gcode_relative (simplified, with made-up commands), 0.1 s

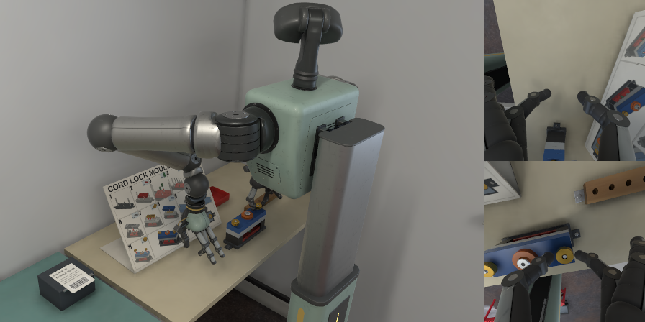R 310 -195 106, 0 0 -100, -5 -100 0, 33, tips 0 -26 145, 23 99 132, 0 24 146, -23 99 132. L 289 156 93, 0 0 -100, 100 9 0, 42, tips 0 30 145, 23 -102 129, 0 -29 147, -23 -100 131. Base. Camera -600 1012 1018, 58 -69 -44, -74 -67 8

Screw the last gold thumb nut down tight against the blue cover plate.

T1 G91 G1 X0.6 Y0.0 Z-0.4 A0.3 B0.3 C12.2 S27.0
T1 M100 (thumb) 0.0 2.7 0.0
T1 M100 (middle) 0.0 -3.7 0.1
T2 G91 G1 X0.0 Y0.0 Z0.0 A0.0 B0.0 C0.0 S41.7
